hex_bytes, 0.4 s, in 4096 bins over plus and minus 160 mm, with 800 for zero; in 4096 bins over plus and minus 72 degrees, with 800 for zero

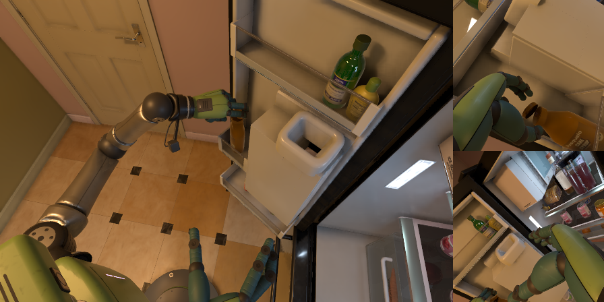R -3 406 83, 16 17 97, 99 -1 -16, 96, tips 15 -12 123, 21 106 124, 4 106 125, -13 107 122, -28 104 102. L 6 584 471, 51 76 40, -85 50 14, 54, tips 15 -12 125, 23 -81 125, 6 -82 125, -10 -42 64, -21 -39 59. Camera 1901, -2 86 52, 100 2 0

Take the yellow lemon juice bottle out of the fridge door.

8008008008008008000008008008008008008008008008008008008008008008007EF8107C29017D47856FF80080080080080080080080080080180980F800800800
